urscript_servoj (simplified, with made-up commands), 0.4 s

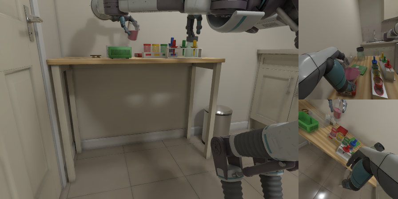R joints 126 12 -66 126 71 -115 94, 514 142 994, -12 -2 -99, 98 16 -12, 52, tips 22 22 153, 30 95 155, 6 94 155. L joints -47 124 93 47 152 -87 -53, 851 476 1031, -12 -55 -82, -58 71 -39, 70, tips 22 -13 153, 30 -104 155, 6 -102 154. Torso joints 263. Camera -477 578 887, 95 -16 -28, -17 -99 0
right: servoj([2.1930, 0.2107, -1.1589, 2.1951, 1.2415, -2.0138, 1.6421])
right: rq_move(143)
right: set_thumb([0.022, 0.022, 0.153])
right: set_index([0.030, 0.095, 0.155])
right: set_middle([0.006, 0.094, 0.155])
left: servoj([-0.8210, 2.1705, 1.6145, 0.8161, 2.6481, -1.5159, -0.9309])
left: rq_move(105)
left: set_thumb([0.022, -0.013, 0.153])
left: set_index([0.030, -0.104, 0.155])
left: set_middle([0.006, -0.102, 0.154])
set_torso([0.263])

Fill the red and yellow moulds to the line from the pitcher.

right: set_thumb([0.022, 0.021, 0.153])
left: servoj([-0.8097, 2.2235, 1.5939, 0.8939, 2.5830, -1.6132, -1.0950])
left: rq_move(137)
left: set_thumb([0.025, -0.049, 0.147])
left: set_index([0.030, -0.082, 0.153])
left: set_middle([0.006, -0.089, 0.152])
